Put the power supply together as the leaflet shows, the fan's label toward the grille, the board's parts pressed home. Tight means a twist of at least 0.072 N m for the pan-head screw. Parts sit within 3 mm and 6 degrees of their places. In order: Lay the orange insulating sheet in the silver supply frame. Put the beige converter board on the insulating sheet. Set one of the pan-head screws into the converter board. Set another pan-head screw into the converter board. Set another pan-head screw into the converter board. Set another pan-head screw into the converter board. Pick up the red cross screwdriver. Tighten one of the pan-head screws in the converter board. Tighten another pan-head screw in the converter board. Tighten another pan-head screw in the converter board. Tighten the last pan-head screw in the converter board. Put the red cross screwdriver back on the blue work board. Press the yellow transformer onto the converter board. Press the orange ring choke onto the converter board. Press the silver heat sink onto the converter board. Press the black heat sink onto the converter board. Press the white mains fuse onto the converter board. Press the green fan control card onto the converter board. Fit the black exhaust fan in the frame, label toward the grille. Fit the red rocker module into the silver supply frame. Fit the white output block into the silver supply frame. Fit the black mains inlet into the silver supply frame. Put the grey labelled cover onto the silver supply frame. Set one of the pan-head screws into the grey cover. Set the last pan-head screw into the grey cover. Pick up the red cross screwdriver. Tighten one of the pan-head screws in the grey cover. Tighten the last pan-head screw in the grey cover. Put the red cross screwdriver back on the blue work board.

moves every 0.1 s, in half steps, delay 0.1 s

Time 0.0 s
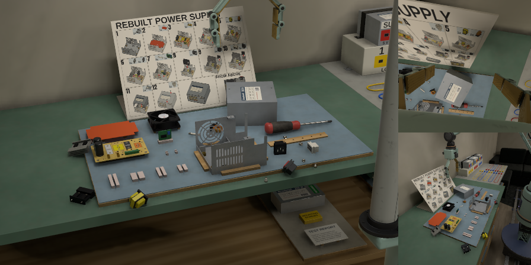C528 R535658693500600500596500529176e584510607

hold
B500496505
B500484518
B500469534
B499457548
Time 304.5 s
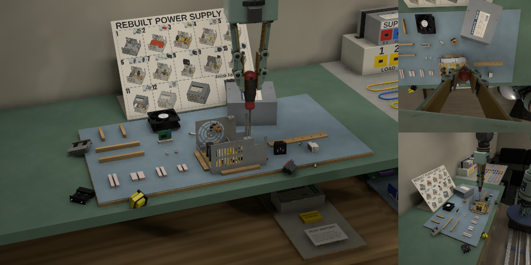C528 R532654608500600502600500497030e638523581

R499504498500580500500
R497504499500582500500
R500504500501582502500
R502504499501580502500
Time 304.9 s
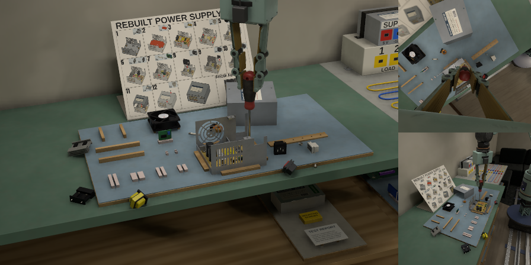C528 R532654608502600502580499440030e636524581

R502504499501582502500
R500504500501582502500
R500502500501570502500
R500494500500540500500
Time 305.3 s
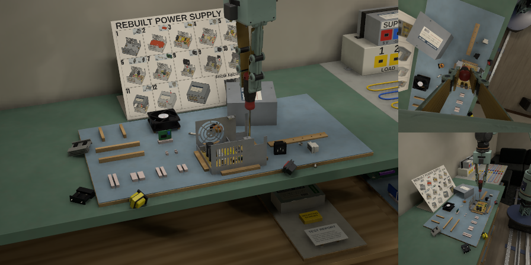C528 R532654608502600501532500405030e636525582

R500488500503504501500
R500490500503460501500
R500496500500428500500
R499500503500420500500
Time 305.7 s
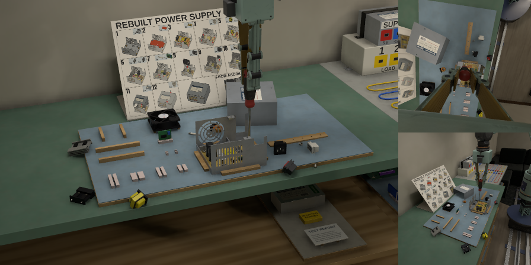C528 R532652608502600502542501409030e637524581

R501498502500422500500
R501498502500422500500
R500500500500422500500
R498500501500422500500
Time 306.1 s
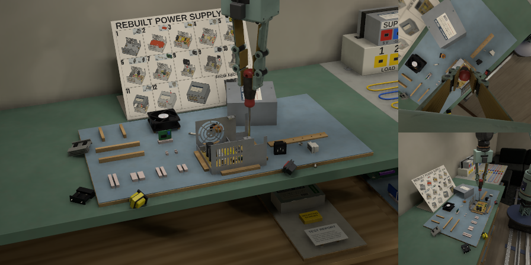C528 R532652608501600502586501450030e638523581

R498498501500422500500
R498498501500422500500
R498498501500422500500
R498500501500422500500
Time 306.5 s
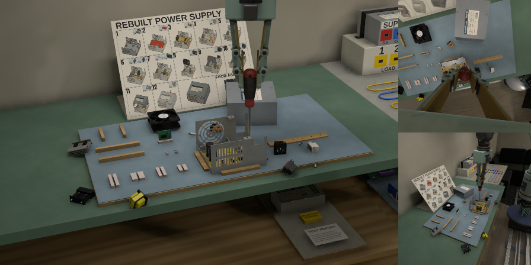C528 R532652608499600502600501507030e638522581

R498500501500422500500
R498500501500422500500
R500498500500420500500
R500500500500420500500
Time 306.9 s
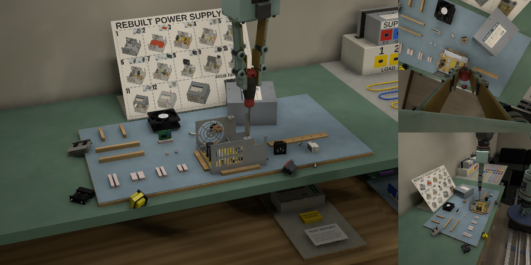C528 R531652609498600501578500563030e639522581

R499500498500422500500
R497500499500422500500
R497500499500422500500
R500500500500422500500
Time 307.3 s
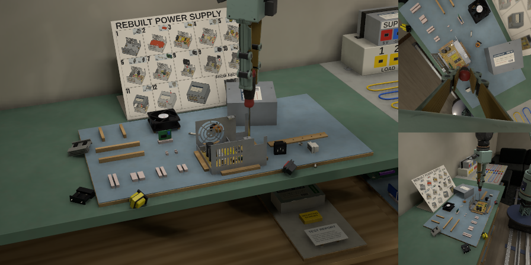C528 R531652608498600500527500596030e639522582

R500500500500422500500
R499498498500422500500
R499498498500422500500
R499500498500422500500
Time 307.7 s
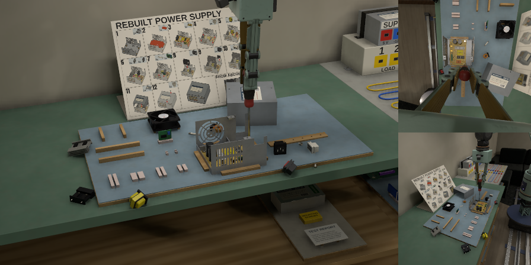C528 R531652608498600499468500595030e638523582

R500500500500422500500
R502500499500420500500
R502500499500420500500
R501500497500422500500
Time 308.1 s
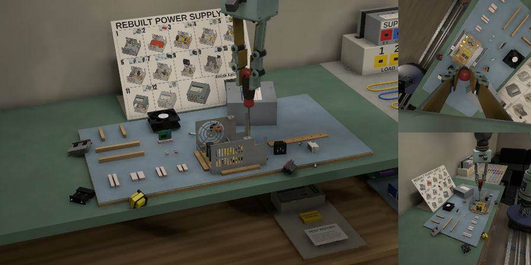C528 R531652608499600498419500559030e638523582

R501500497500422500500
R502500499500420500500
R500500500500420500500
R500506500500440500500
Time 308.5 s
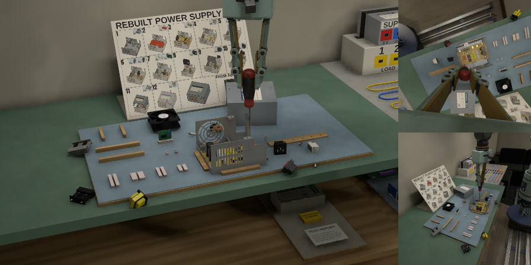C528 R531652608500600498400500502030e637524582

R500512500500474500500
R500514500
R500506500500500500500
hold
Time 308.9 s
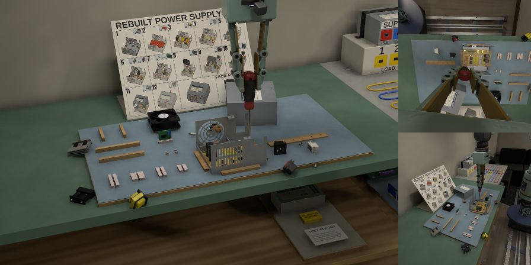C528 R531654607501600498401500483030e636525583

R500504500
hold
R500504500500522500500
R500504500500554500500
R498504501500574500500
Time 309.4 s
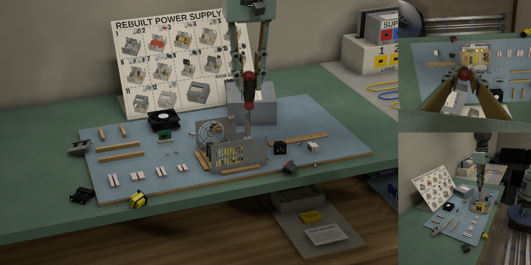C528 R531654608500600498400500502030e637525583

R498504501500580500500
R498504501500580500500
R501504502501580502500
R501504502501580502500
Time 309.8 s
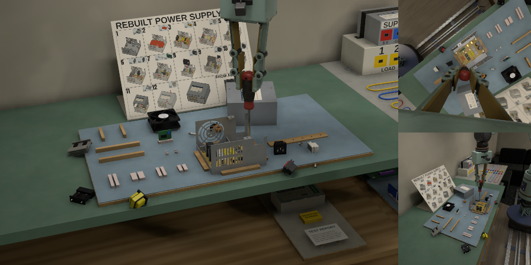C528 R531654608499600498418501558030e637524582

R501504502500582500500
R499504503500582500500
R501504502500580500500
R501504502500580500500
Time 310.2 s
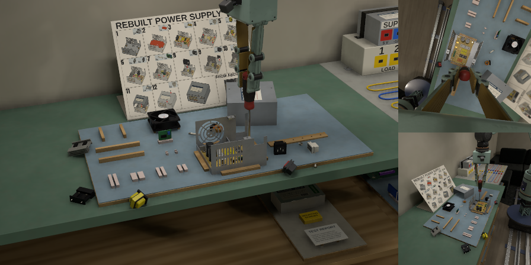C528 R531654608498600499466500594030e638523582

R501504502500580500500
R501504502500580500500
R501504502500580500500
R500504500500580500500
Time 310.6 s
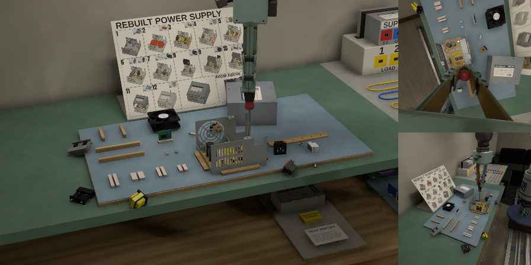C528 R531654608498600500526501597030e638523582

R500504500500580500500
R502504499500582500500
R500504500500582500500
R502504499500580500500
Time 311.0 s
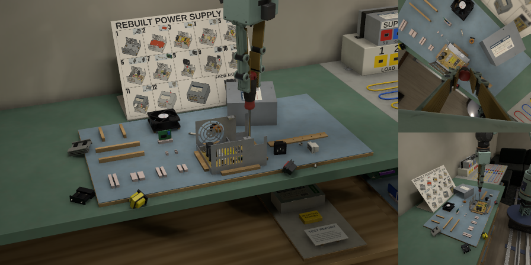C528 R532654608499600501577500564030e638523581

R502504499501580502500
R502504499501580502500
R500504500500580500500
R500504500500580500500
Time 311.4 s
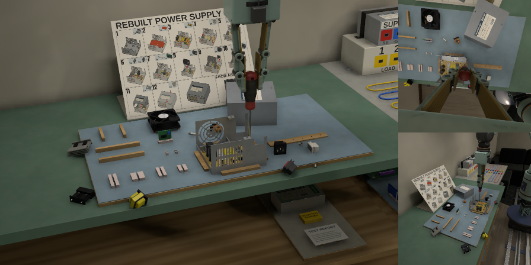C528 R532654608500600502600500509030e638523581

R500504500501580502500
R501504497501580502500
R499504498500580500500
R500504500501582502500
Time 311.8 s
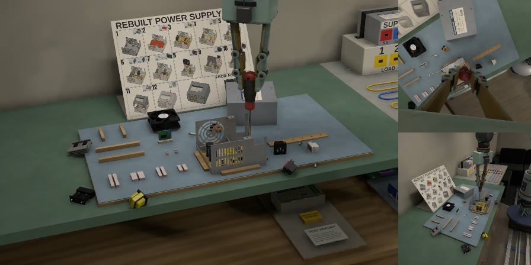C528 R532654608501600502587500451030e637524581

R500504500501580502500
R500504500501580502500
R500504500501584502500
R500504500503580501500
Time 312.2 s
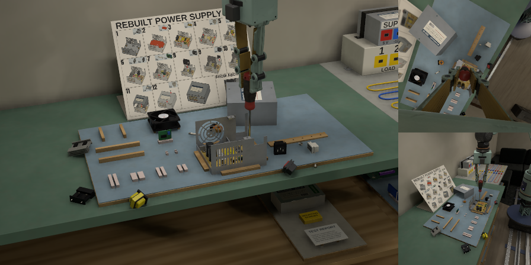C528 R532654608502600501543500410030e636524581

R500498500503552501500
R500490500503516501500
R501488502501472502500
R500492500500438500500
